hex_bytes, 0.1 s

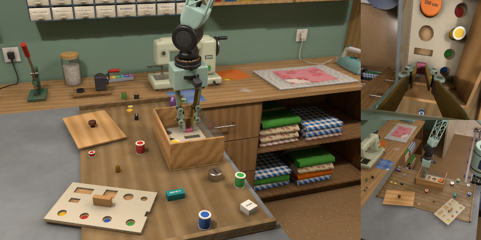R 26 568 1138, 1 99 11, -96 4 -26, 26. Camera 622, 0 44 90, 100 0 0

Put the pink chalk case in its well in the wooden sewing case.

800800800800800800C45
